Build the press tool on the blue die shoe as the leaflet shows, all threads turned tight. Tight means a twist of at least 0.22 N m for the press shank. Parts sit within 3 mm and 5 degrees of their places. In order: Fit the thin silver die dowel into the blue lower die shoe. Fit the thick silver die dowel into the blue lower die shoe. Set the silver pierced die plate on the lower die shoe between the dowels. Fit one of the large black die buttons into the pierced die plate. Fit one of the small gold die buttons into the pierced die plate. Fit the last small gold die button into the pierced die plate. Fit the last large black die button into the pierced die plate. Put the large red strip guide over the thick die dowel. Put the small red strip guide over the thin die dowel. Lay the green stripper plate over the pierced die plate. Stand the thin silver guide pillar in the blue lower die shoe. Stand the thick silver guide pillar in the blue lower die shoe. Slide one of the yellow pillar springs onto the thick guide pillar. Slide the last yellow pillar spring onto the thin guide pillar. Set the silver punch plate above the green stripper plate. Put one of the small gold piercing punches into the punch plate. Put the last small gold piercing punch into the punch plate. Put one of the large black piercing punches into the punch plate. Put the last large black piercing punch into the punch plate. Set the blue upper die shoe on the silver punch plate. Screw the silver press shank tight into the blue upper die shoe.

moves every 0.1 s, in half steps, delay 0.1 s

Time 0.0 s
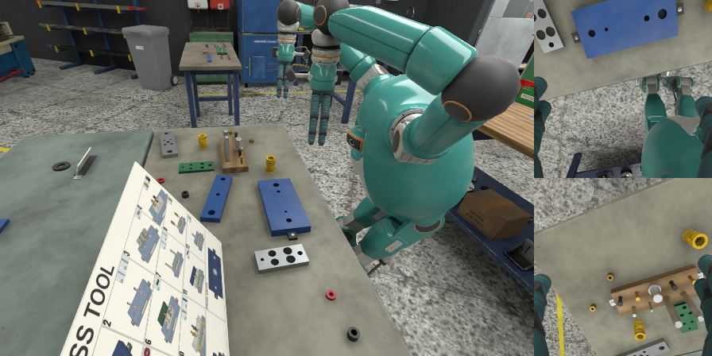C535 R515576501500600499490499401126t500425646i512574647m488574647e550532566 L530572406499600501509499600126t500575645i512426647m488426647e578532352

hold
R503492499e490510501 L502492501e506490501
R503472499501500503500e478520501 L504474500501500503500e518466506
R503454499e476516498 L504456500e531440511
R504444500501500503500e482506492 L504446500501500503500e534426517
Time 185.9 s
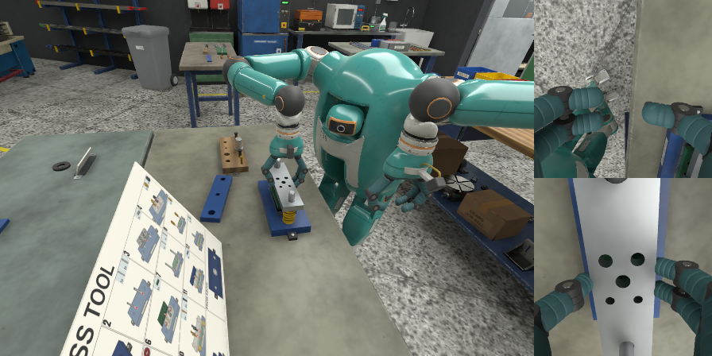C535 R513616409500600499598500520050t500467645i512533646m488533646e476559474 L567598360500600500402500483030t500524630i512477631m488477631e642537353

Rt500510498i500492499m500492499
R500502500t500499500i500501500m500501500
R500502500t500498500i500502500m500502500
Rt500498500i500503500m500503500
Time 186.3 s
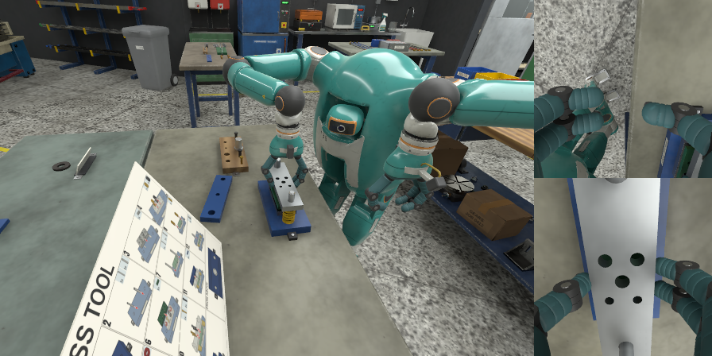C535 R513616409500600499598500519054t500464645i512535646m488535646e476559474 L567598360500600500402500483030t500524630i512477631m488477631e642537353

R500498500t500497500i500504500m500504500
R498478503t500493500i500507500m500507500
R495456509
R484444523t500496500
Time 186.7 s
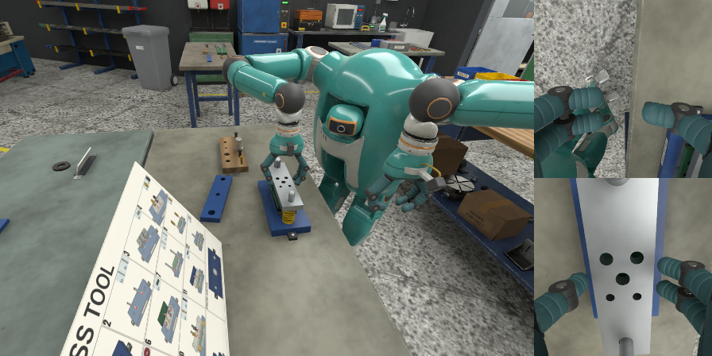C535 R513612410500600499598500520065t500458645i512540646m488540646e475557475 L567598360500600500402500483030t500524630i512477631m488477631e642537353

R473444540t500505500i500495500m500495500e480464539
R462452554t500512500i500488500m500488500e474468557
R453460565t500512500i500488500m500488500e472476569
R447476576503500499500t500512500i500488500m500488500
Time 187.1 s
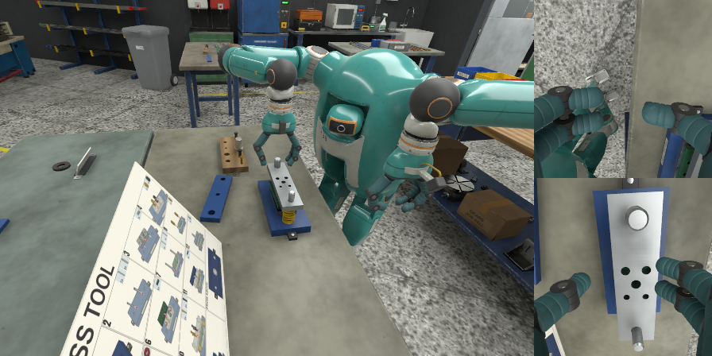C535 R505601421500600498598500520049t500467645i512532647m488532646e470550487 L567598360500600500402500483030t500524630i512477631m488477631e642537353

R446494582t500511500i500488500m500488500
R443510583t500511500i500488500m500489500
R443524583t500508498i500494498m500494498
R447540580t500502500i500498500m500498500
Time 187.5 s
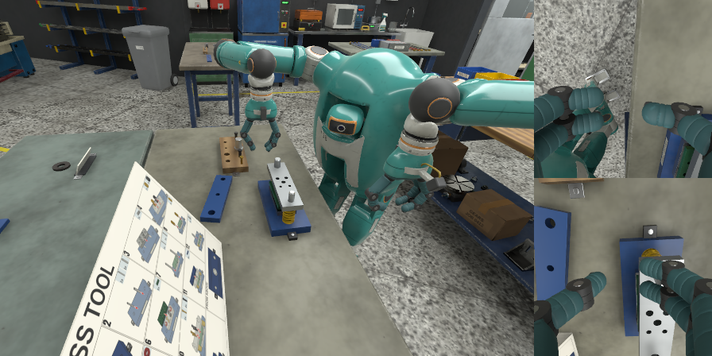C535 R493603439501600499598500520024t500479645i512520646m488520646e464552507 L567598360500600500402500483030t500524630i512477631m488477631e642537353

R449548577t500505499i500496499m500496499
R451552573502500501500t500516494i500486496m500487496e498514587
R455552566t500502500i500499500m500499500e503508578
R468542548t500510497i500492498m500492498
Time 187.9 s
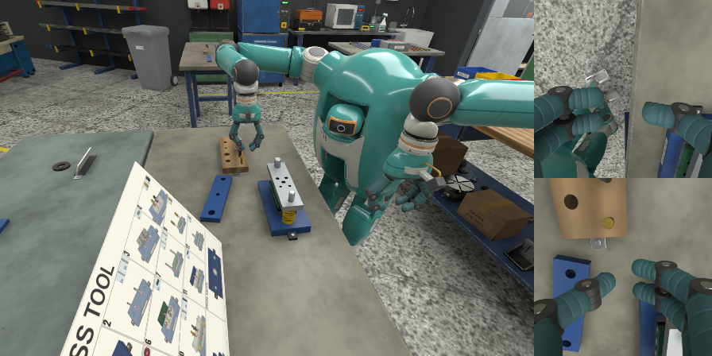C535 R482614454500600500598500519006t500489642i512512644m488513644e463555527 L567598360500600500402500483030t500524630i512477631m488477631e642537353

R479532532t500492504i500506503m500505503
R490518513m500504502
R496506502
hold
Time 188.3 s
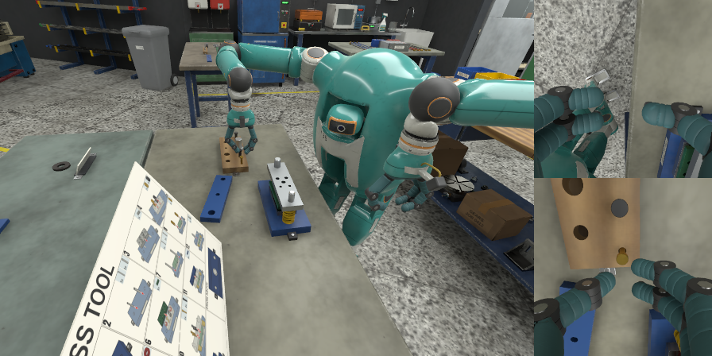C535 R479618459500600500598500520018t500482645i512517647m488517646e463557531 L567598360500600500402500483030t500524630i512477631m488477631e642537353

Ri500501500
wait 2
R501516503
R501530503
R501532503
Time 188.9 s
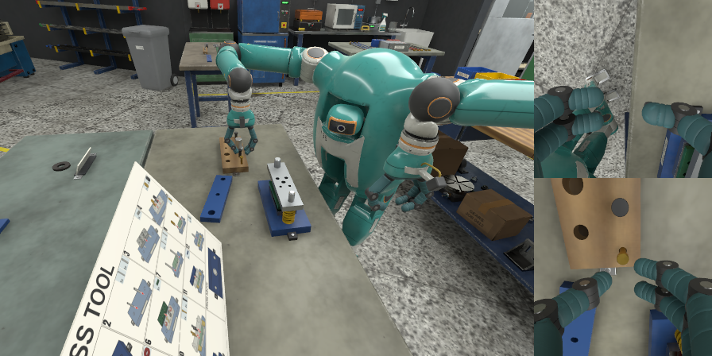C535 R479621459500600500598500519019t500481645i512518647m488518646e463558532 L567598360500600500402500483030t500524630i512477631m488477631e642537353

R499526502t500504500i500496500m500497500
R500520500t500505500i500495500m500496500
R501512498t500505500i500495500m500496500
Rt500505500i500495500m500496500
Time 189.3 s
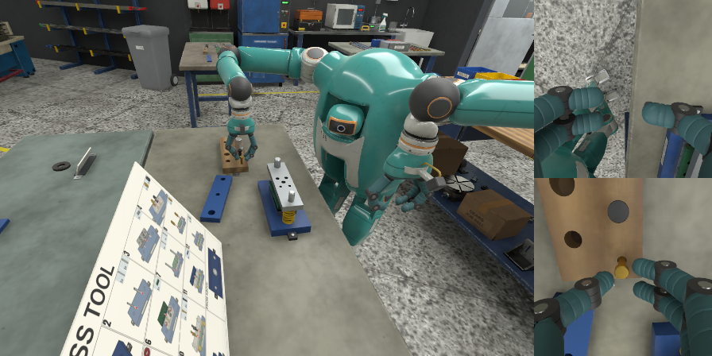C535 R479626459500600500598500520013t500485645i512514647m488515646e463561531 L567598360500600500402500483030t500524630i512477631m488477631e642537353

Rt500505500i500495500m500496500
Rt500503500i500498500m500496500
Rt500499499i500500499m500495500
Rt500499499m500495500
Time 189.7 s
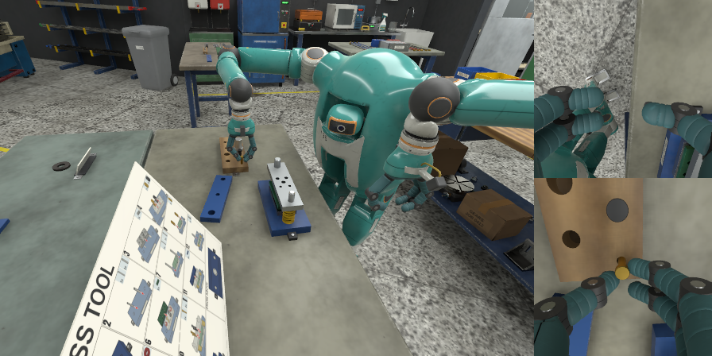C535 R479626459500600500598500519007t500488646i512513647m488511646e463561531 L567598360500600500402500483030t500524630i512477631m488477631e642537353

Rm500495500
Rm500501500
Rt500504499i500497499m500499499
Rt500505499i500496499m500499499
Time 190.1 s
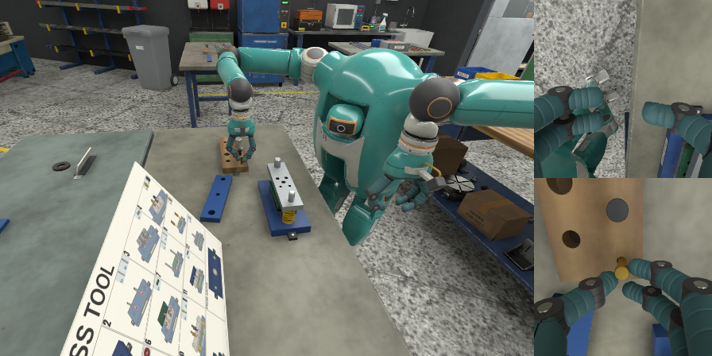C535 R479626459500600500598500519006t500487645i512513646m488507646e463561531 L567598360500600500402500483030t500524630i512477631m488477631e642537353

Rt500504499
hold
Ri500495499
Rm500499500
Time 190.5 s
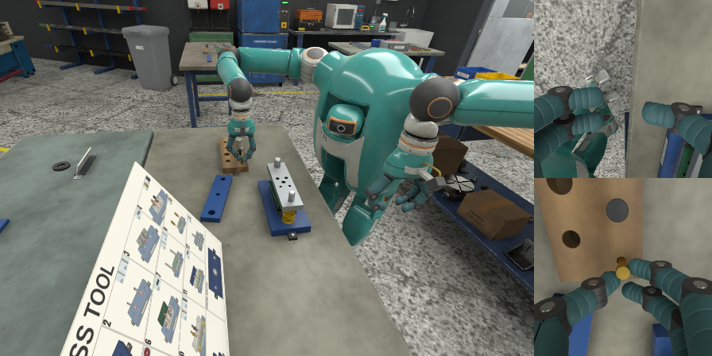C535 R479626459500600500598500519004t500489645i512513647m488506646e463561531 L567598360500600500402500483030t500524630i512477631m488477631e642537353

Rt500503499
Ri500495498
Rt500504499i500494498m500499500
hold
R500496500
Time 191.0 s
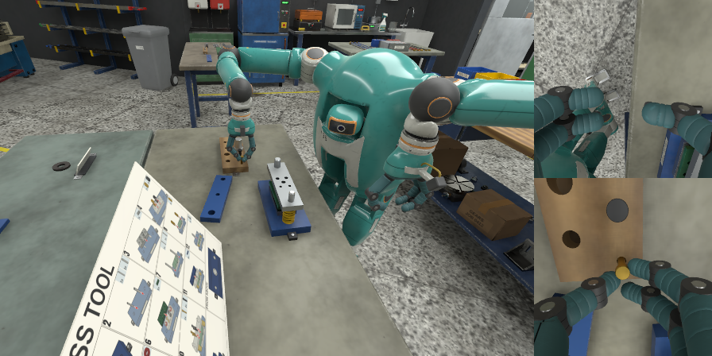C535 R479626459500600500598500519003t500489645i512512647m488505646e463561531 L567598360500600500402500483030t500524630i512477631m488477631e642537353

R500480500t500505498m500498499
R501458498500502500500i500493497
R505442491500508500500
R512436479500516500500
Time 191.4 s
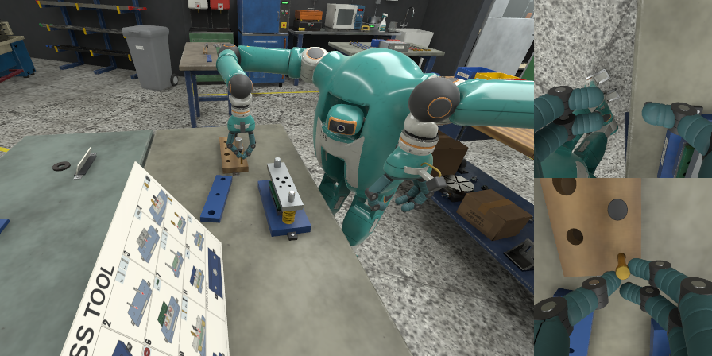C535 R479620459500600500598500518001t500490645i512512647m488503645e463557531 L567598360500600500402500483030t500524630i512477631m488477631e642537353

R523442460500530500500
R535454444500542500500t500505498i500492498m500499500
R543458433500550500500
R546458428500556500500i500492497e504476410
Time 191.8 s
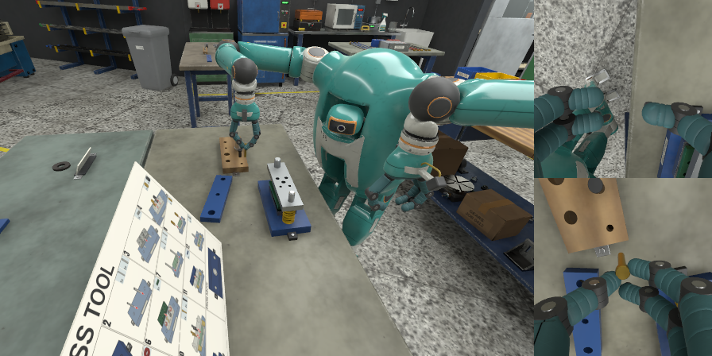C535 R485608449500600500600500493001t500490645i512512647m488503645e462553518 L567598360500600500402500483030t500524630i512477631m488477631e642537353

R547460426500558500500t500506498e510472411
R547462426500558500500i500491496m500499499e516474412
R547470426500558500500t500507497m500498499e520478413
R548480424500560500500i500490496e525482413
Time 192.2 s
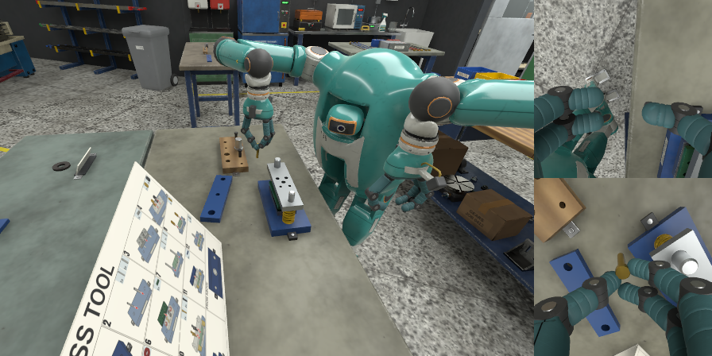C535 R496599433500600500588500452000t500490645i512512647m488502644e466548498 L567598360500600500402500483030t500524630i512477631m488477631e642537353

R549490422500560500500t500507497e531486414
R550494421500560500500
R550500421498562499500
R549502422497562501500
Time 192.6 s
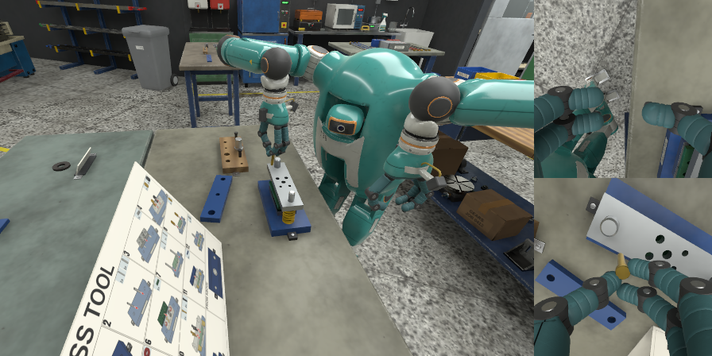C535 R507598416500600501558501418000t500490645i512512647m488501644e474545479 L567598360500600500402500483030t500524630i512477631m488477631e642537353

R542502434499552502500
R535506447499542502500
R523516465498528499500
R511520481498516499500
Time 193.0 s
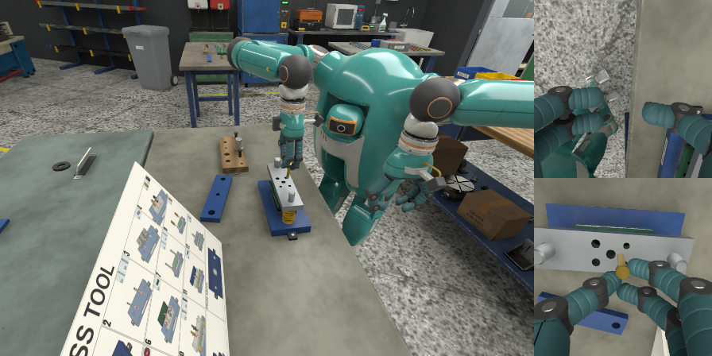C535 R515598404500600501527501404000t500490645i512512647m488501644e481545469 L567598360500600500402500483030t500524630i512477631m488477631e642537353

R502516492
hold
hold
hold
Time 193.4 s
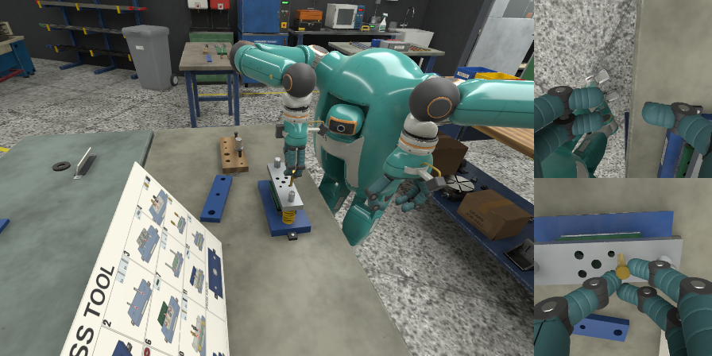C535 R517601401500600500520500402000t500490645i512512647m488501644e483547467 L567598360500600500402500483030t500524630i512477631m488477631e642537353

hold
R497500510497500498500
R494502518492500493500
R493504519492500491500
R495506516492500493500e480504527
